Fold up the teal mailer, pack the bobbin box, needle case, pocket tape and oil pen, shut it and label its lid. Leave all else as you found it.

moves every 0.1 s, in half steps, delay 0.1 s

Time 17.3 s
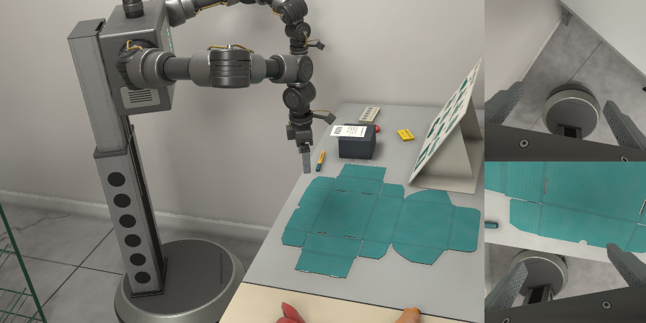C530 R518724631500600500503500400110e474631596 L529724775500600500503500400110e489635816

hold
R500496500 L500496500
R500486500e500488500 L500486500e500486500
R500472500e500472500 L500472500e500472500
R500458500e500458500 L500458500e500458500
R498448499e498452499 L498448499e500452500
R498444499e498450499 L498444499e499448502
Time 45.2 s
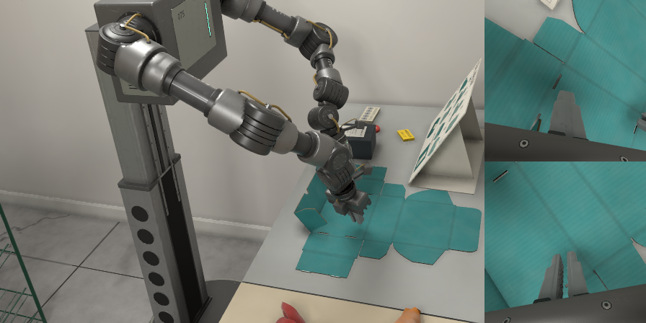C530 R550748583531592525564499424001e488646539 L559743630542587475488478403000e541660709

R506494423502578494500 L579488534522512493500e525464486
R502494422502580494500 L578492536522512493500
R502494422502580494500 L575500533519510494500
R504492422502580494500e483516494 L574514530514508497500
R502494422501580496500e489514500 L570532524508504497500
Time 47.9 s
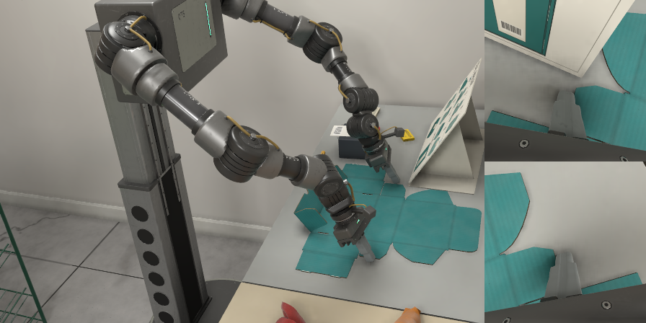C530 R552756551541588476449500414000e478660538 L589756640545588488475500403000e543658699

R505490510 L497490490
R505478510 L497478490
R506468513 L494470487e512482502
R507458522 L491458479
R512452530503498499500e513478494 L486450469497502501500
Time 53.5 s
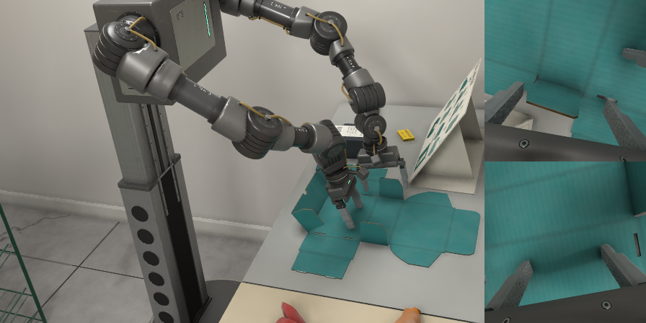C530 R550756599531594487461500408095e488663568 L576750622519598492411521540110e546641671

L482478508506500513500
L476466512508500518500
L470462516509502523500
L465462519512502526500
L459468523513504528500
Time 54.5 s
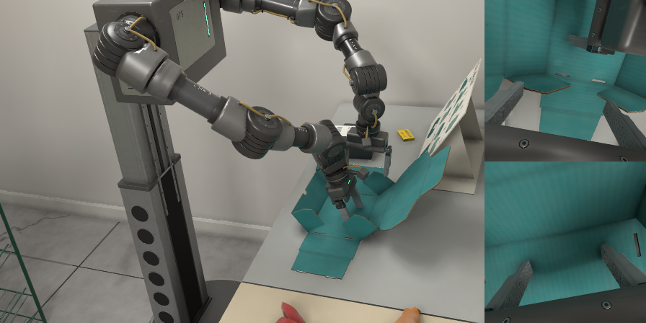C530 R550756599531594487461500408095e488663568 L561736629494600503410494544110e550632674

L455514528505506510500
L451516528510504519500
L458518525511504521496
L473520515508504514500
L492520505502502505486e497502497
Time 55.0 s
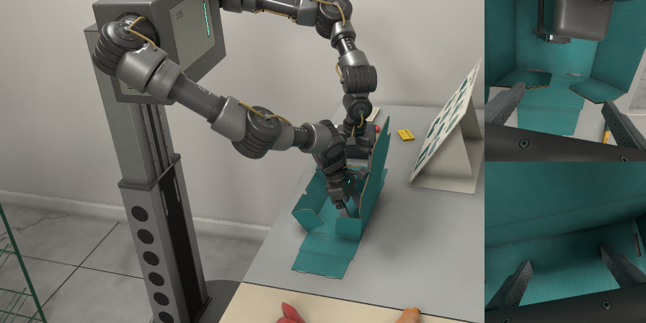C530 R550756599531594487461500408095e488663568 L551736634488599507413486548106e551632678

L504516495499500504500
L511514487496494505487
L513516482495490502500
L512518479490486498489
L514520480486484491500
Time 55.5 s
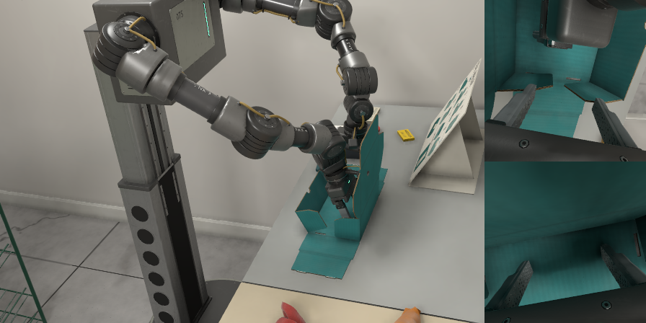C530 R550756599531594487461500408095e488663568 L552738632487599503411487545072e551633678

L513520483486484486487
L513524488488488481500
R498510495499502504460 L509522493491492484496
R493478489499502504460e505488481 L507524498493496489500
R486438482497502503460e507476453 L503522503498498495500
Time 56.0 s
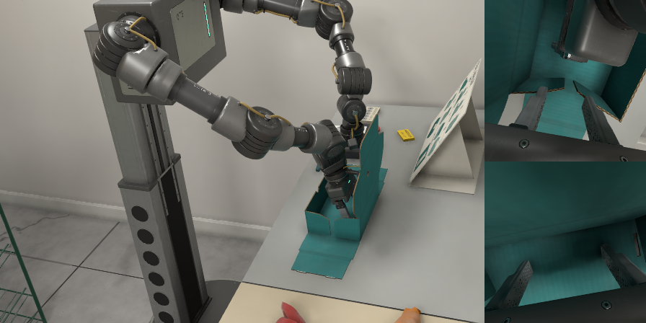C530 R550756599530594487461500408096e488663568 L554739629500600492407503536049e552635683

R484394475498502499500e507466436
R473386460498502499460e498468426
R462402436496500499460e488474418
R449438414492496499460e472486410
R438478397488492498460e451500402
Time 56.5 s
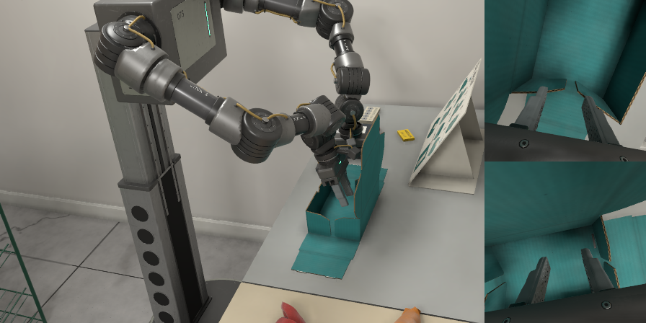C530 R542734590531594484461498408037e488657553 L554739628503600491407506536049e552635685

R432508386487490495470e434506398 L502520505
R427522382485488494500e422506396
R431526384488490498500e415500397
R432534386494490504500e412492400
R437544389507494515500e414484410
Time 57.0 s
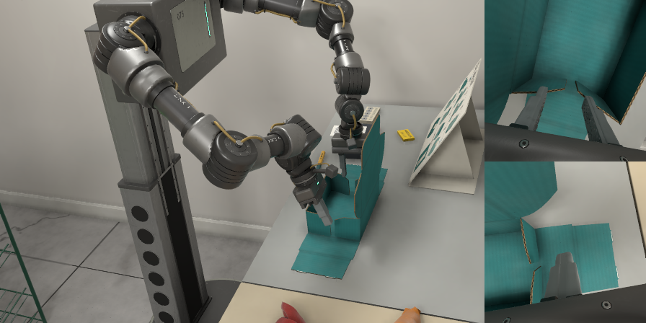C530 R525735563536591478468490406000e472658529 L554739628503600491407506536049e552635685

R443556391519498529500e428480425
R454556401526500533500e449480449
R464554416528502534500
R477536442522502526500
R490520470513502516500
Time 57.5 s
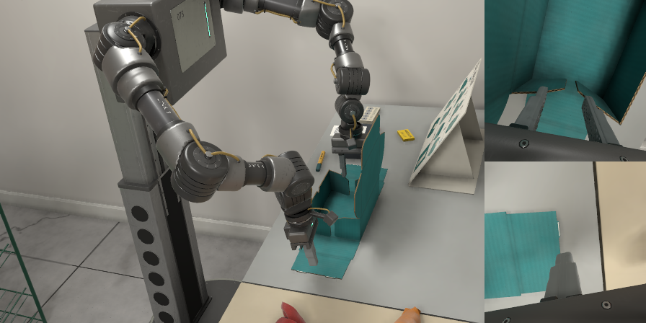C530 R513747540515599494471498404000e457654513 L554739628503600491407506536049e552635685

hold
hold
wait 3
R504504500
R506504500
R506504500
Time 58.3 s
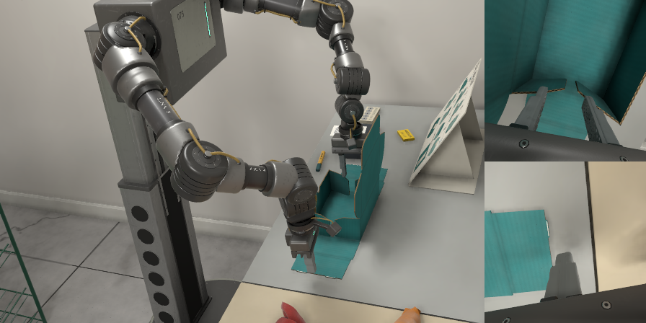C530 R512749538510599497470501405000e457653512 L554739628503600491407506536049e552635685

hold
hold
R506526502502498511500
R509548505505498521500
R510550508506500524500
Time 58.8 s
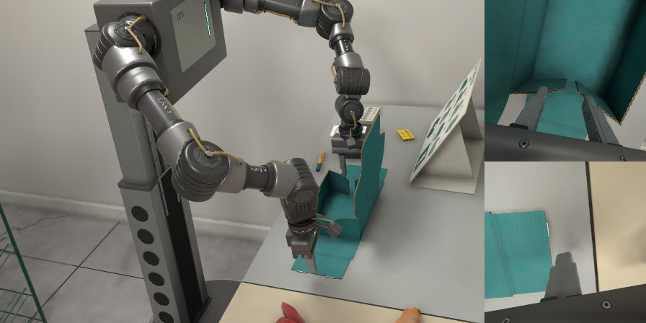C530 R512750538509600498470500404000e458654514 L554739628503600491407506536049e552635685

R508532507504500517500
R507516509 L502520507
R507508511
R508504514
R510502514500500496500
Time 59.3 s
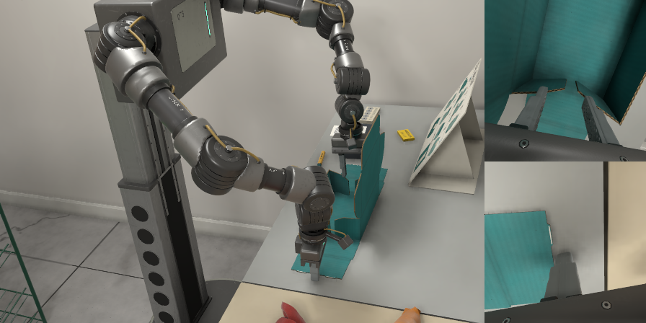C530 R514757540497600501471500404000e467657522 L554739628503600491407506536049e552635685

R510502512497500486500
R508498507493500474500
R507496509496502454500
R507492509501506436500e376512432
R505486508501514434500
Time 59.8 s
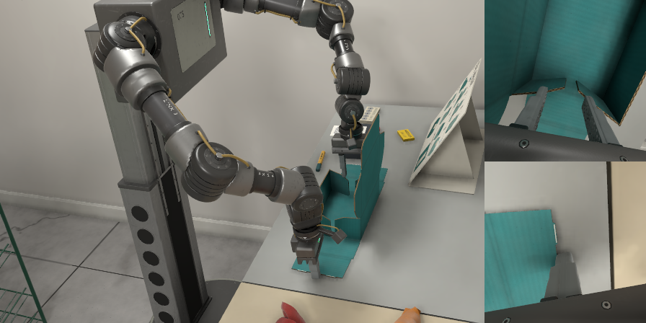C530 R515757541513599497471501404000e459658517 L554739628503600491407506536049e552635685

R503480510502522443500
R502476511508522462500
R501472515514516480500
R506466517515508489500
R507466520513502494500
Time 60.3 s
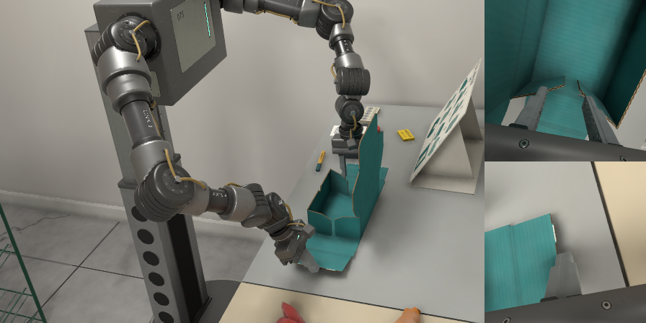C530 R515752543549587496461518410000e437661508 L554740628503600491407506536049e552635685

R508476518
hold
hold
hold
R512490524503500497500
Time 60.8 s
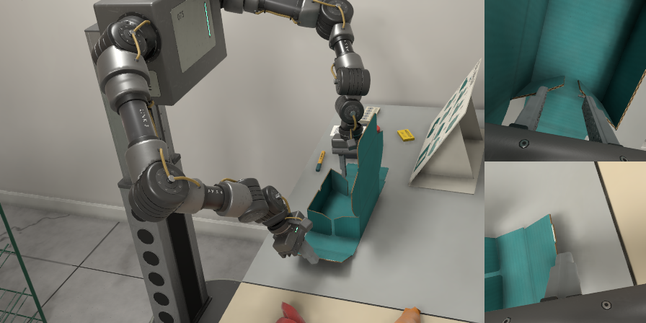C530 R515748545551586499460523411000e435660507 L554740628503600491407506536049e552635685

R519478541505500498500
R524474554508500497500e521502508
R524480550510498497500
R522492545510498495500
R519504539510500495500
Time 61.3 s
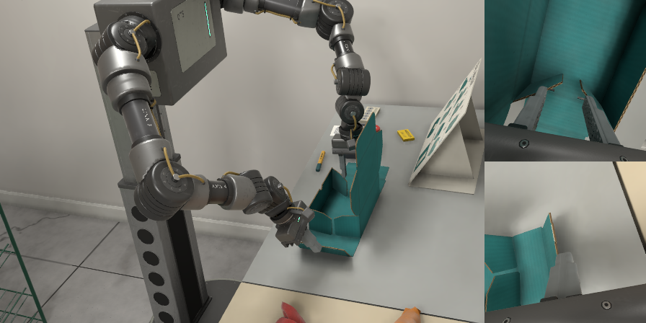C530 R518743553553585502460528412000e438660508 L554740628502600491407506536050e552635685

R516514536510500497500
R515522527507500498500
R512530519505498498500
R509542516505498498500
R506532517
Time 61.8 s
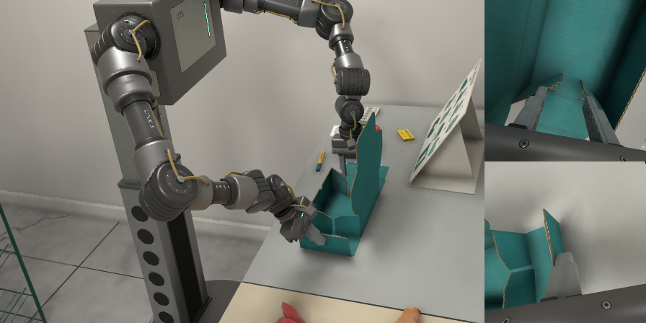C530 R522744559556582508461534415000e439663511 L554740629503600491407506536051e552635685

R511508521501498503500
R516466521492500503500e530488501
R516452530486500508500
R520450538479500509500
R523452545474500512500
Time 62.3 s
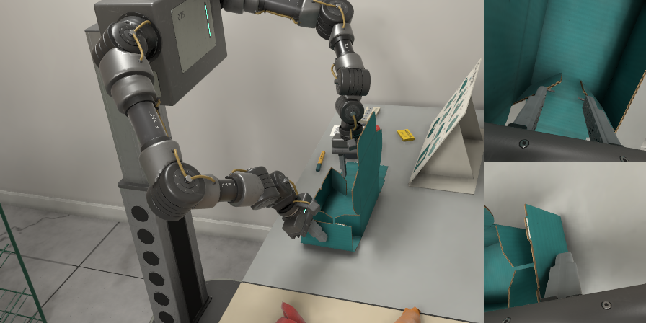C530 R523744564554584506461531413000e444664513 L554740629503600492407505536051e552635685

R526458549472500511500
R527462553474500512520
R525472546479500509500
R522480538482500508540e569508573
R519488529483500506538
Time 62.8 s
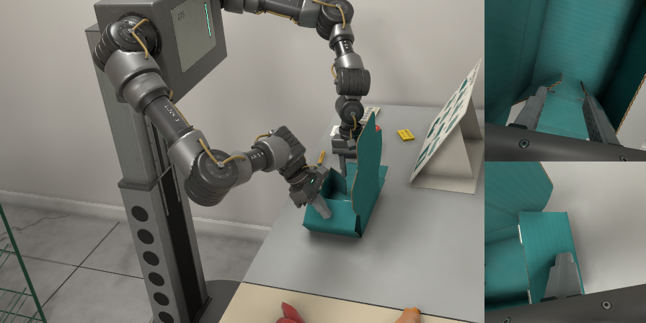C530 R528734575546588489459510409004e462666527 L554740629503600491407506536050e552635685

R518494526485500505540
R518502526490502505529
R516508525495502502527
R515516523
R512522519500500500494
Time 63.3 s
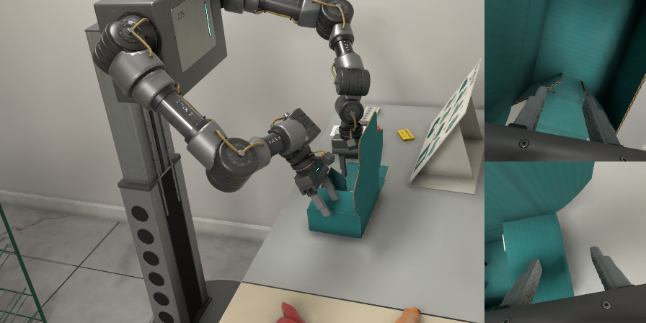C530 R532733582543588481459500409074e472668540 L554740629503600491407506536050e552635685

R512534519
R511544517500500500484
R505554508
R502556501500498500488
R499556491e500496494
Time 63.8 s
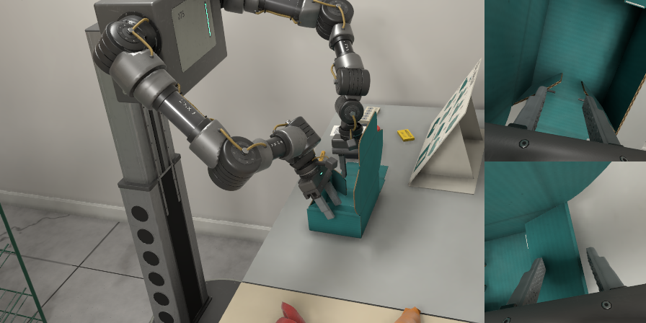C530 R534741587543588480458500409058e473669543 L554740629503600491407506536050e552635685

R499552487499500502489e502494494
R497542486
R498528489
R498516493
hold
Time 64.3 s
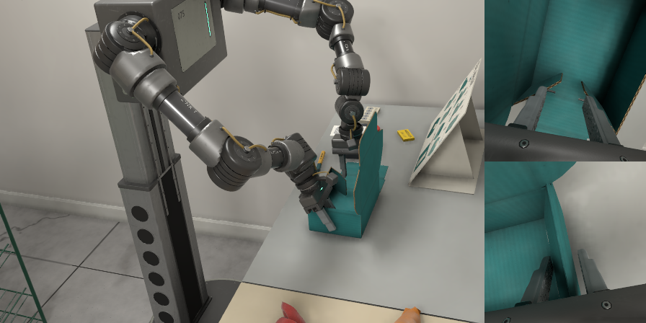C530 R533751585543588480458500409036e473668543 L554740629503600491407506536050e552635685

hold
hold
R502504501500498500473 L499512504
R503504503 L499510504
R502502501503498499500 L499508504
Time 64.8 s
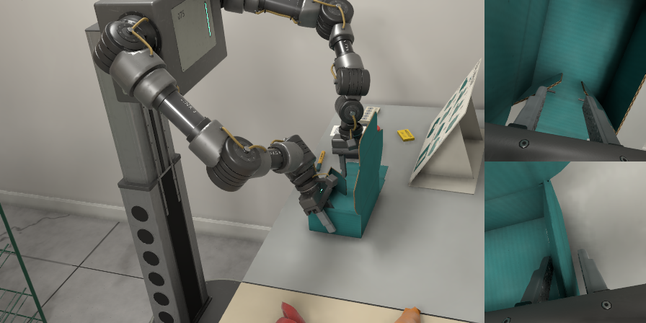C530 R533752585543588481459500409036e473668542 L554740629503600491407506536050e552635685

R500500496505498498500 L499506504
R497502490510496495500
R500500496515496495500
hold
R499502497503500499495
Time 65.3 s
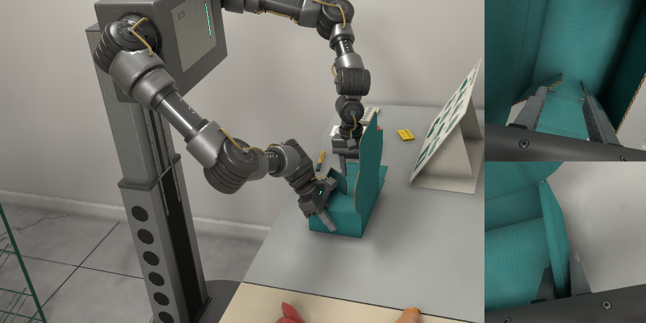C530 R533752585546588487461507408013e471667538 L554740629503600491407506536050e552635685

R500508500495500502500
R500514500490502505504
R500520500492502505504
R501524503494502504500
R501526503e509504516
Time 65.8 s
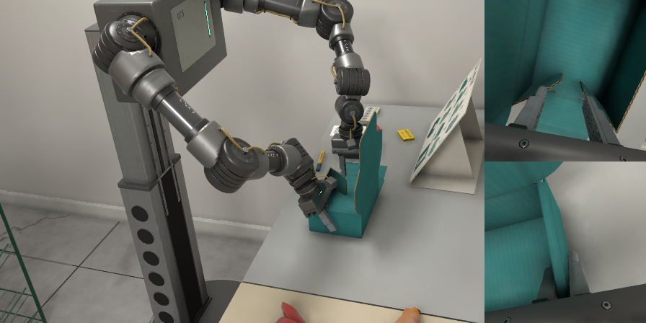C530 R533753584544588482460502408010e472668541 L554740629503600491407506536050e552635685

R501528503
R501530503
R503530503
R503532503
R504534501
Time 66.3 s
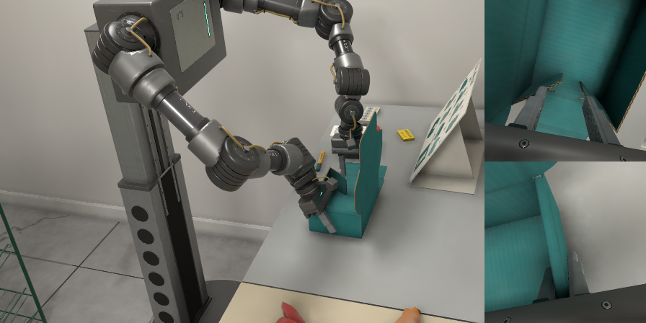C530 R532754584542589482460500408009e473668542 L554740629503600491407506536050e552635685

hold
hold
R504532501
hold
hold
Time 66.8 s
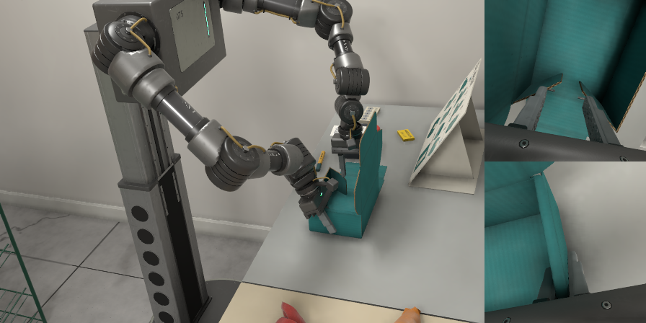C530 R532754584541589482460500408009e473668542 L554740629503600492407506536050e552635685

hold
hold
R506534502
R506538502
hold
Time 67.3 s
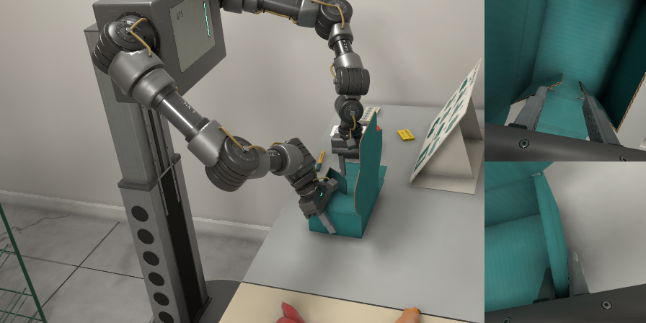C530 R532754584541589482460500408009e473668542 L554740629503600492407506536050e552635685

hold
hold
hold
hold
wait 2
R506528502
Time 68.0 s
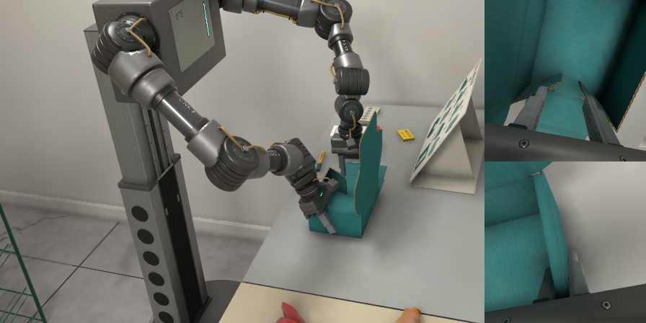C530 R532754584541589482460500408009e473668542 L554740629503600492407505536050e552635685

R506520502
R506514502
R506510502496500494510
R506510502496500494505
hold
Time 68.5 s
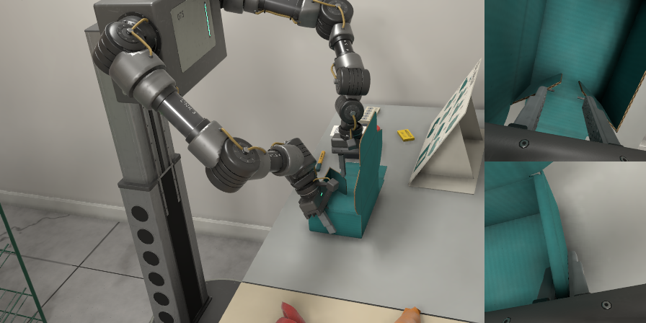C530 R532754584541590482460500408009e472669542 L554740629502600492407505536050e552635685

hold
hold
R504520501
R504526501
R504530501
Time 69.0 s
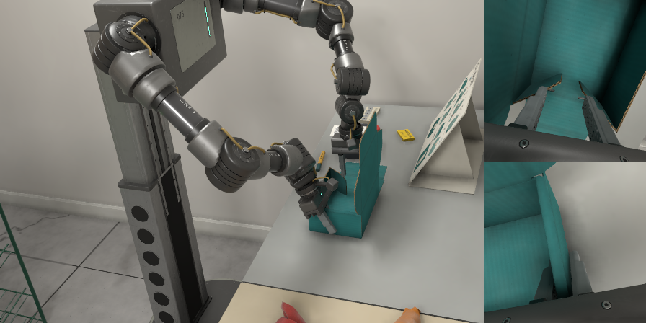C530 R532754584542589483460501408014e472668542 L554740629502600492407505536050e552635685

R504534501
R504536501
R504540500
hold
hold
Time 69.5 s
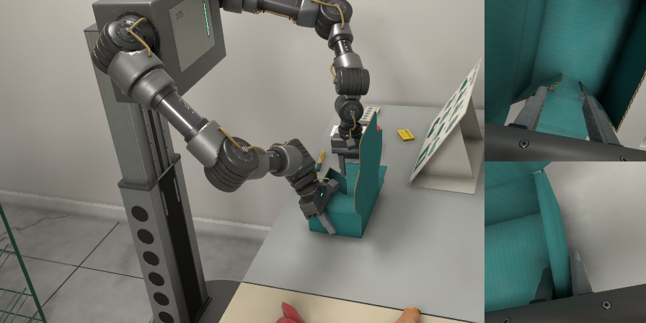C530 R532755585541590484461502408014e472668542 L554740629503600492407505536050e552635685

hold
hold
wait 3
R505526498492504493494 L508484512501492503460
R505514498e505500508 L514464525501482503460
R505508498 L523466535499464502460
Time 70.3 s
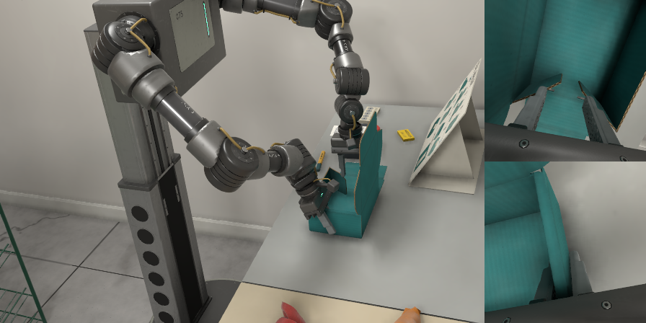C530 R532755585540590484461502408014e472669542 L553739630502600492406505534050e552635685

R504504495 L521486540497448501463
R492504469495502492500 L520502544497436501500
R478504438 L519506546497432503500e500510549
R467506413 L517508545497432503500
R465508412e466474432 L519508541497432501500
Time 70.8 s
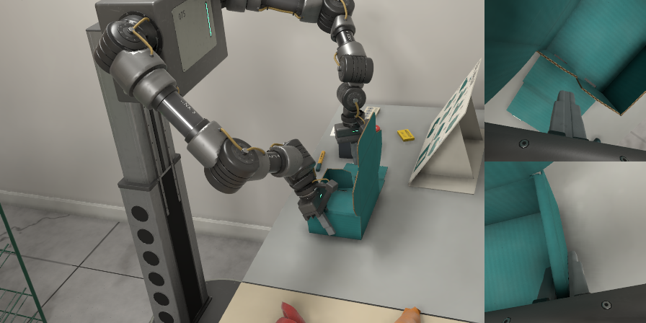C530 R531754580541589482460500408009e471668538 L558735640504600492400504493000e554634697

R477512438 L519508541499432502500
R490516470 L517510545499434502500
R497520490 L521510546497434501500
R497524492 L519512546497434501500
R497524492 L521522546497434501500
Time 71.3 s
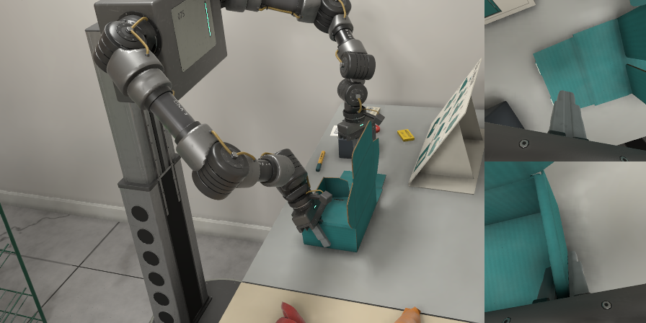C530 R526754569542589482459501409009e466664529 L562736650507599493420502441000e553638708

L521536546499440502500e488520536
L520556542499458502500e487528523
L517568534e485532511
L510552519500496500500
hold
